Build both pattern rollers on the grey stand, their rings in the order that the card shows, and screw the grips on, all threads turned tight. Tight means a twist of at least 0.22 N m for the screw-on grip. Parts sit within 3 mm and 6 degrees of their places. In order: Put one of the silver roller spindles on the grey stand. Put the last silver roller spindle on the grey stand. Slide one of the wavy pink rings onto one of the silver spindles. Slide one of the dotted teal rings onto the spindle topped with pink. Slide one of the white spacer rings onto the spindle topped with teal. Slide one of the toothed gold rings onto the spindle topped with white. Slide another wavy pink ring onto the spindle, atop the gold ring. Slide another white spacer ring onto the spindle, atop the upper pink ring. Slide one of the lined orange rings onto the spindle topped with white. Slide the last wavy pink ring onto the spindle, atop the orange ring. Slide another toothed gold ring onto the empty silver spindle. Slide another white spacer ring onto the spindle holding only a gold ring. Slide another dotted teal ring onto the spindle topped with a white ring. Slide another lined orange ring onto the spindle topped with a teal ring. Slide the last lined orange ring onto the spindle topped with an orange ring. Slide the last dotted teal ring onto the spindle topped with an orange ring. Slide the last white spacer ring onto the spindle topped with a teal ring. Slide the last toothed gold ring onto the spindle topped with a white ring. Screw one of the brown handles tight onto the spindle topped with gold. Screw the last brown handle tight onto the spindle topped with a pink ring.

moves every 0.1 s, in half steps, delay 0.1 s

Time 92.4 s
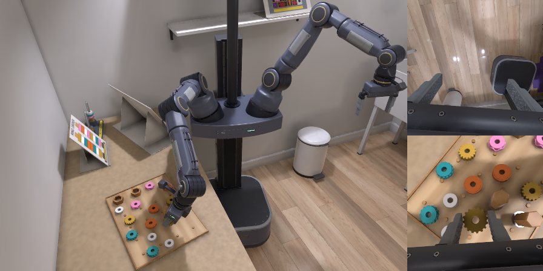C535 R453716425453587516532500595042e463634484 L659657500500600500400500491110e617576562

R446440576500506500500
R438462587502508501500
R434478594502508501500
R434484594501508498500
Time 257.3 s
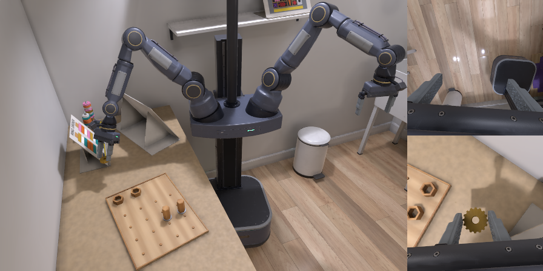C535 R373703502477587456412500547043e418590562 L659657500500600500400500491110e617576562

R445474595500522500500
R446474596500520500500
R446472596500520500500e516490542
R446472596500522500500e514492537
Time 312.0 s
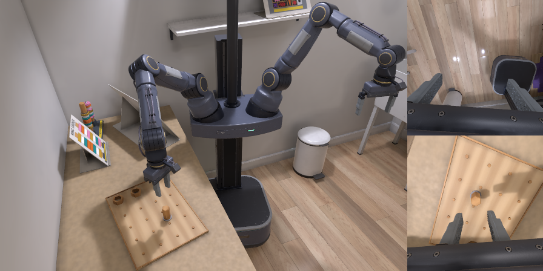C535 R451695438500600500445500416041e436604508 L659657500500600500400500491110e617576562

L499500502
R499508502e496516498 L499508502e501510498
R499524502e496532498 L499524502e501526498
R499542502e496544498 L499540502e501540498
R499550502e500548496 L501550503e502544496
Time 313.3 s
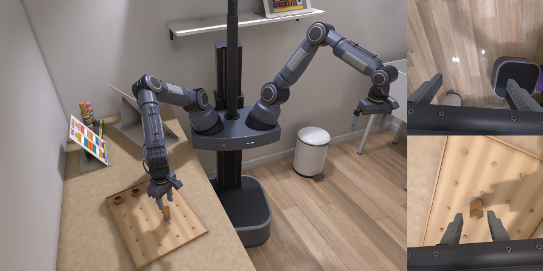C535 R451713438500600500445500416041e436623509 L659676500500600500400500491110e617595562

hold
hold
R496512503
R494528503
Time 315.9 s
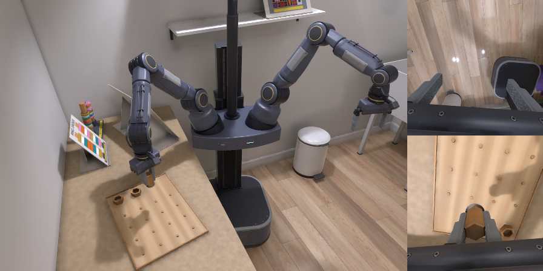C535 R432701460500600499431499428025e431609529 L659676500500600500400500491110e617594562

R435460583501514498500
R433458582500514500500
R434458581500514500500
R435458583502516501500
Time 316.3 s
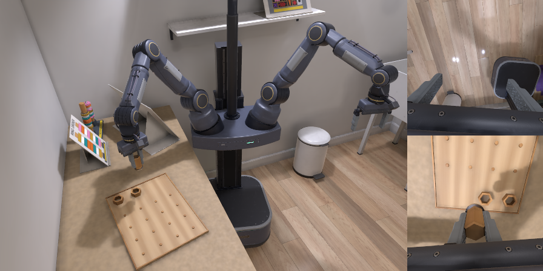C535 R419692477500600500424500435025e433600544 L659676500500600500400500491110e617594562

R435460583502516501500
R434460585500514500500
R433460582500514500500
R434458581500514500500
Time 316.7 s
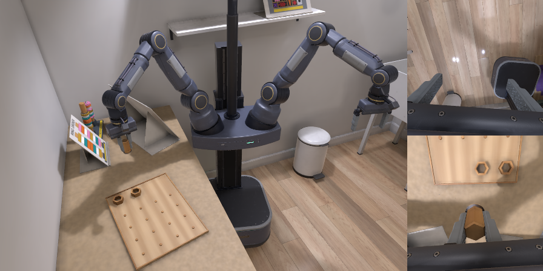C535 R405684494500600500417500444025e439594556 L659676500500600500400500491110e617595562

R432458584500514500500
R435460583500514500500
R438462578502514501500
R444466570502514501500
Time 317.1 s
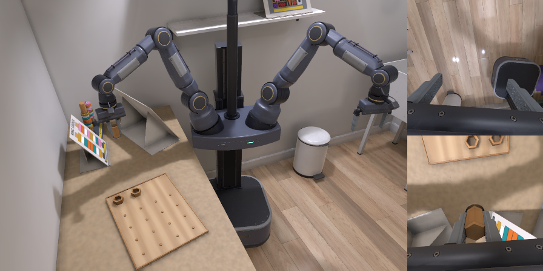C535 R391675511500600499412500453025e445591561 L659676500500600500400500491110e617595562

R459476551500510500500
R475484534500506500500
R489492517
R496496507
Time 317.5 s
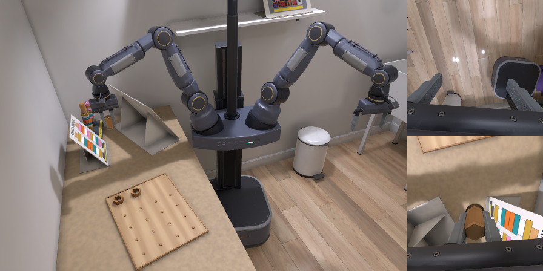C535 R384671520500600500409500459025e446590562 L659676500500600500400500491110e617595562

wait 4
R502500501
hold
R500500500
hold
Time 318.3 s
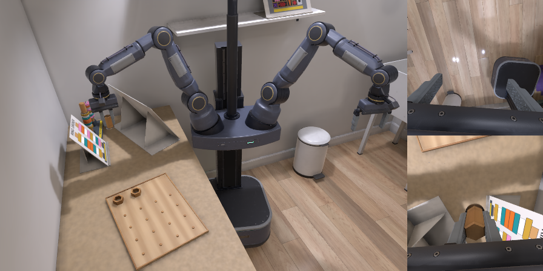C535 R384671520500600500409500459025e446590562 L659676500500600500400500491110e617595562

hold
hold
R501498503 B496499500
B485496500
B469492501
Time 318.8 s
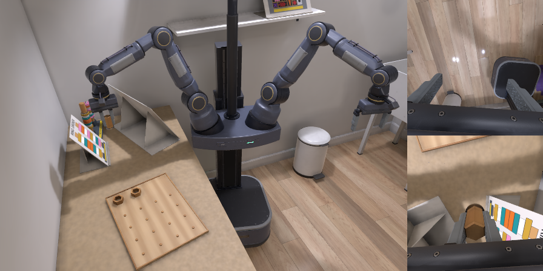C535 R383671521499600500409500458025e446590563 L659676500500600500400500491110e617595562

B456489501
B449488500
L500500500 B447487500
B454488500
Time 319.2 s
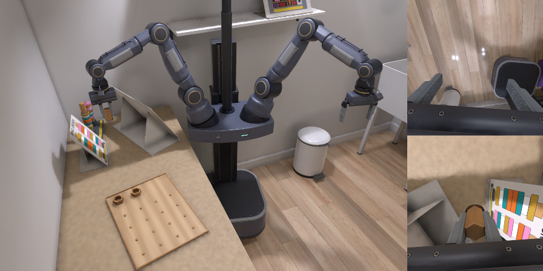C535 R377671540500600500409500459025e441590579 L652676520500600500400500491110e611594579

B465491500
B479495500
hold
hold
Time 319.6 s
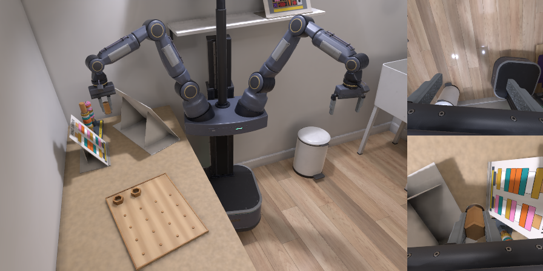C535 R372671553500600500409500458025e435590594 L648676533500600500400500491110e606595593

hold
hold
hold
hold
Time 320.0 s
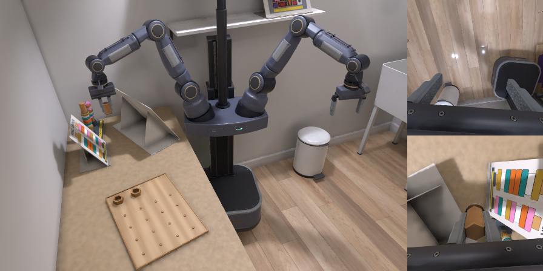C535 R373671551500600500409500458025e435590594 L648676532500600500400500491110e606595593

hold
R492500511500502500500
R481500526500504500500
R463502548498508499500
R448502567500510500500
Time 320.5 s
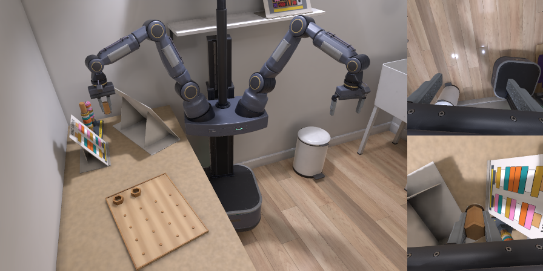C535 R371671554500600500409500459025e435590593 L648676532500600500400500491110e606595593

R435502583500512500500
R430502587500514500500
R428504588500514500500
R427504590500514500500
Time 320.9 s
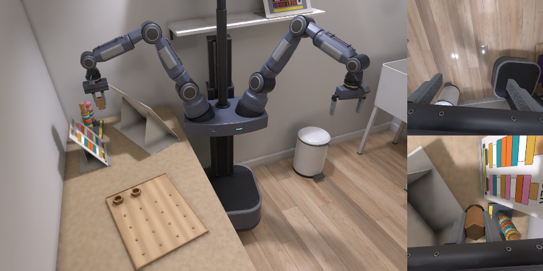C535 R359672569500600500405500467025e430592592 L648676532500600500400500491110e606595593

R428504591500514500500
R429504589502514501500
R429506589501514503500
R428510591499514502500
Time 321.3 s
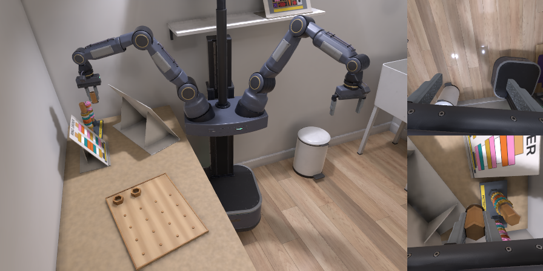C535 R343673587501600500403501477025e419599592 L648676532500600500400500491110e606595593

R430512587500514500500e435554529
R430514587502514501500e431564536
R435516583502514501500
R442518574499512502500
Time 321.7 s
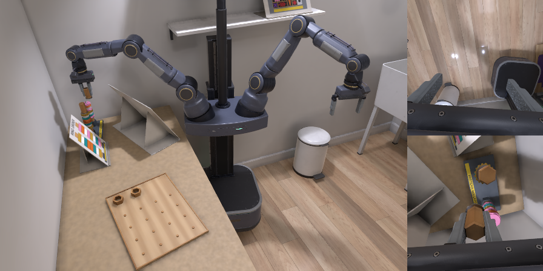C535 R328675606501600500401501487025e405610597 L648676532500600500400500491110e606594593

R457514554499510502500
R475508534
R490502515
hold
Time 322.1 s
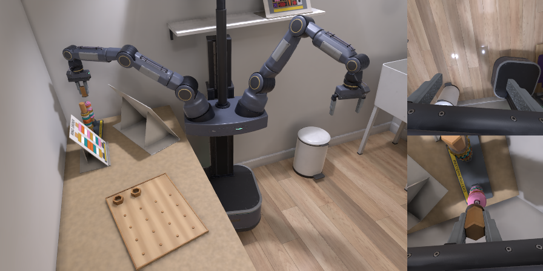C535 R319678618500600500400500494025e396623604 L648676532500600500400500491110e606595593

hold
hold
hold
R500508496
R500520491
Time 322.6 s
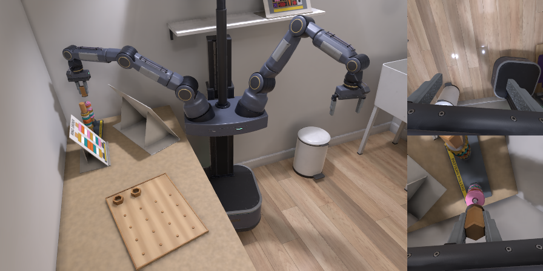C535 R318678618500600500400500494025e395624604 L648676532500600500400500491110e606595593

R500530487
R499532488
R501528494
R501524498500506500500
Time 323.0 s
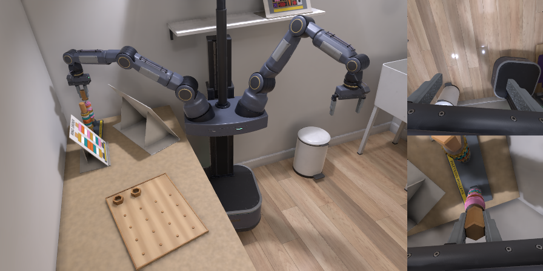C535 R318684616500600500400500494025e395624602 L648676532500600500400500491110e606595593

R502510501500538500500
R502504501500570500500
R500504500500588500500
R500504500500590500500
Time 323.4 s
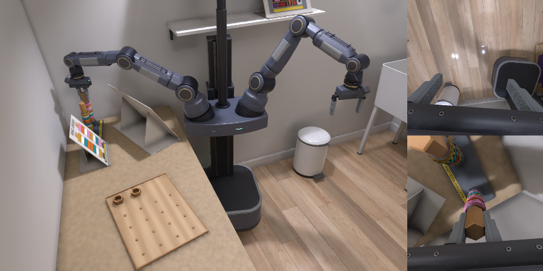C535 R318687616500600500402500519025e395624601 L648676532500600500400500491110e606595593

R500504500500590500500
R500504500500592500500
R500504500500592500500
R500504500500584500500
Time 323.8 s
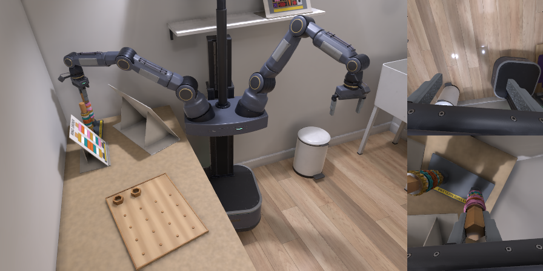C535 R318687616500600500434500575025e394625600 L648676532500600500400500491110e606595593

R499504502500556500500
hold
hold
hold
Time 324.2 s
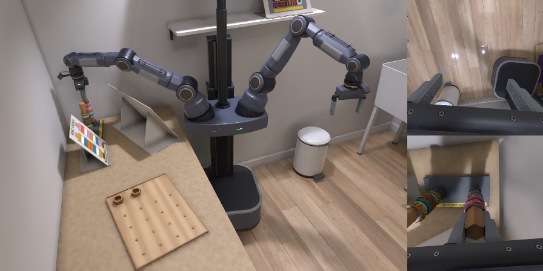C535 R318687616501600500468500595025e394625599 L648676532500600500400500491110e606595593

R500500500499502502513
R500498500499494502500
R500498500500458500500
R499498502500416500500
R499498502499396502500
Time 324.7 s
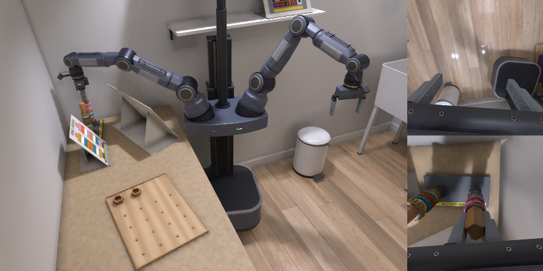C535 R318687616501600500458500591025e394625599 L648676532500600500400500491110e606595593

R502498501499392502500
R502498501499390502500
R502498501500392500500
R501498503500390500500
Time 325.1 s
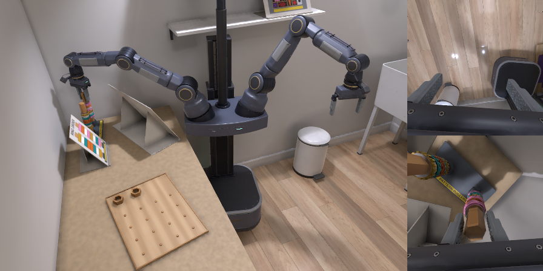C535 R318687616500600500407500536038e395624600 L648676532500600500400500491110e606595593

R502498501500392500500
R502500501500392500500
R500500500500392500500
R501498503500392500500e501500519
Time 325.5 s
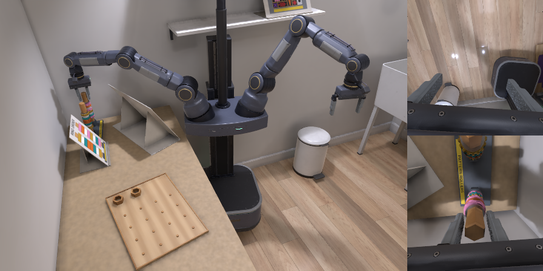C535 R318687616500600500409500459038e395624602 L648676532500600500400500491110e606595593

R502498501500394500500
R502498501500392500500
R502498501500392500500
R502498501500390500500
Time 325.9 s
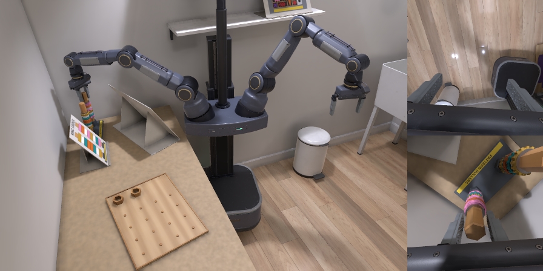C535 R318687616500600500464500407038e396624605 L648676532500600500400500491110e606595593

R502498501500400500500
R500500500500436500500
R502500501500476500500
hold
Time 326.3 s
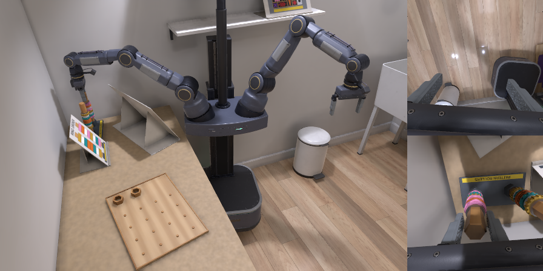C535 R318687616500600500529500404038e396624606 L648676532500600500400500491110e606595593

R502498501500500500462
hold
hold
hold
hold
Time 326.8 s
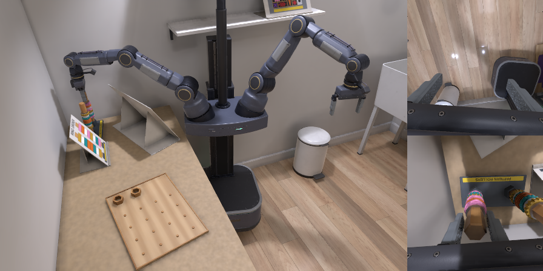C535 R318687616500600500531500405038e396624606 L648676532500600500400500491110e606595593

hold
R502498501500508500500
R502498501500544500500
R502498501500584500500
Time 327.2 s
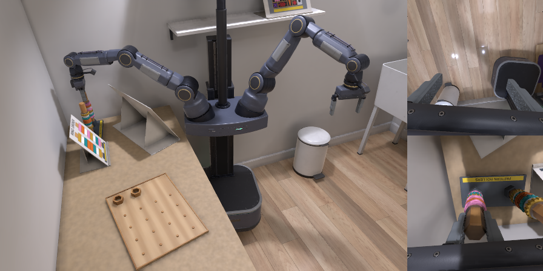C535 R318687616500600500529500404029e396624606 L648676532500600500400500491110e606595593

R502498501500604500500
R502498501500606500500
R502498501500608500500
R502498501500608500500
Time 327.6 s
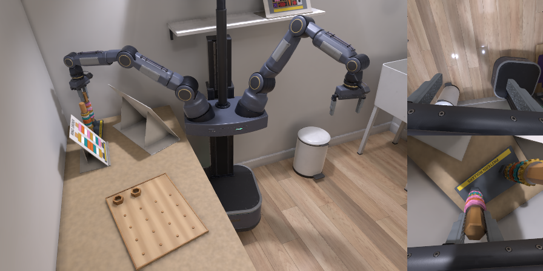C535 R318687616500600500463500407029e395624604 L648676532500600500400500491110e606595593

R502498501500610500500
R500498500500610500500
R500498500500608500500
R502498501500608500500
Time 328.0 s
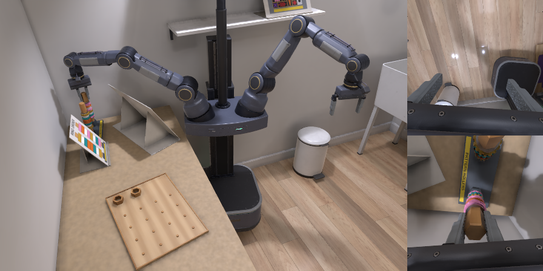C535 R318687616500600500408500460029e395624602 L648676532500600500400500491110e606595593

R502498501499608502500
R502498501499608502500
R500498500500610500500
R499498502500610500500
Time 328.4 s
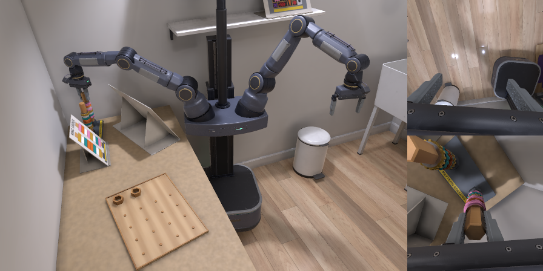C535 R318687616500600500407500536029e395624600 L648676532500600500400500491110e606595593

R500498500500606500500e499500497
R502498501500600500500
R502498501500566500500
hold
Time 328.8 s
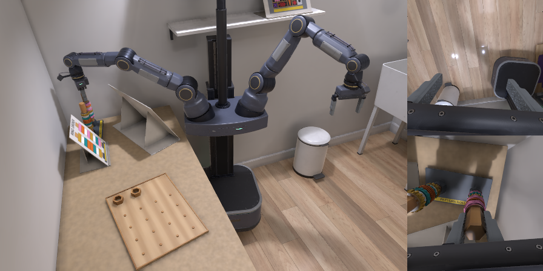C535 R318687616501600500458500591029e394625599 L648676532500600500400500491110e606594593

hold
hold
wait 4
R502496501500502500510
R502496501500502500509
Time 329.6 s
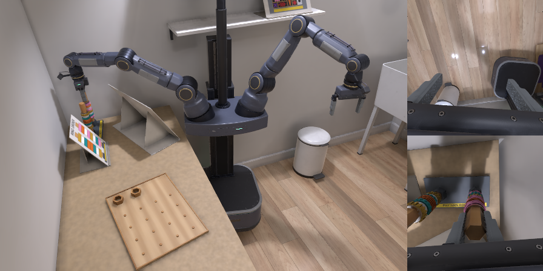C535 R318687616501600500468500595029e394625599 L648676532500600500400500491110e606594593

hold
hold
hold
hold
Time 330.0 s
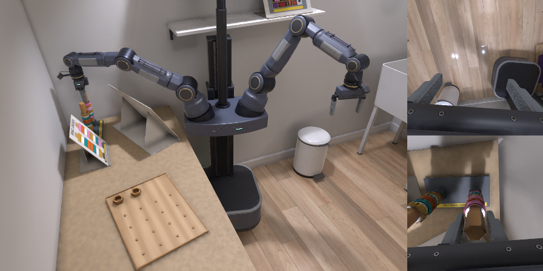C535 R318687616500600500469500595038e394625599 L648676532500600500400500491110e606594593

R501500503500476500500
R501500503499434502500
R502498501499404502500
R504498502500392500500
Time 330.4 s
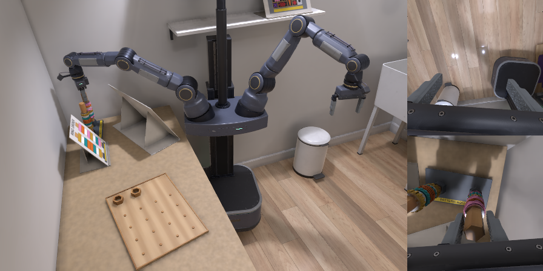C535 R318687616500600500442500582038e394625599 L648676532500600500400500491110e606594593

R502498501500390500500
R502500501500392500500
R502498501500392500500
R502498501500394500500
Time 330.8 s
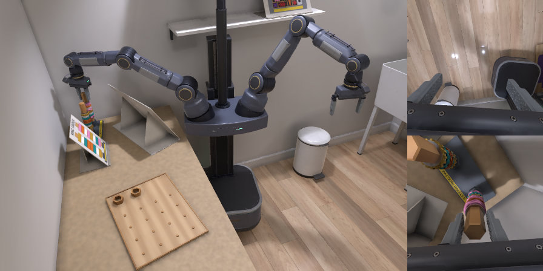C535 R318687616500600500401500517038e395624601 L648676532500600500400500491110e606594593

R500498500500390500500
R500498500500394500500
R501500503500392500500
R501498503500392500500
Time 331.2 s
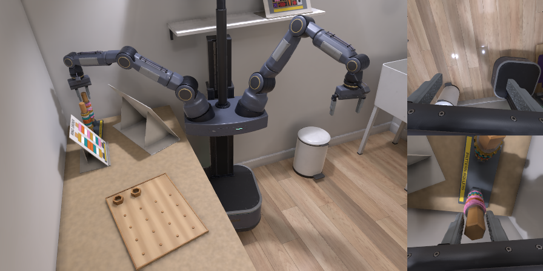C535 R318687616500600500418500443038e395624602 L648676532500600500400500491110e606594593

R502498501500390500500
R502498501500392500500
R502500501498392499500e504502518
R502498501498390499500
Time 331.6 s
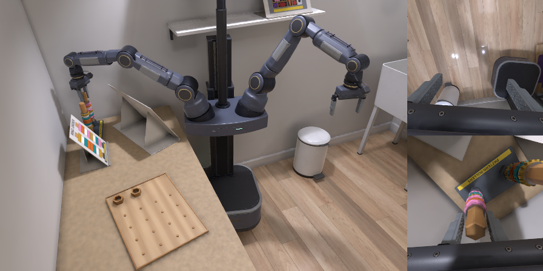C535 R318687616500600500483500401038e395623604 L648676532500600500400500491110e606594593

R502498501500416500500
R502498501500458500500
hold
hold
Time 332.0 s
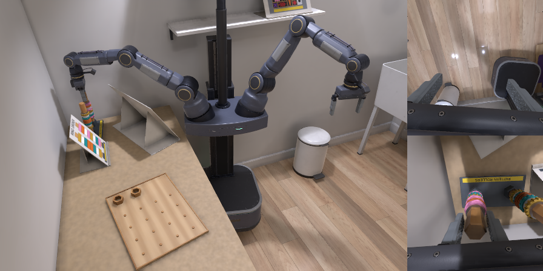C535 R318687616500600500531500405038e396624607 L648676532500600500400500491110e606595593

R502500501500500500462
hold
hold
hold
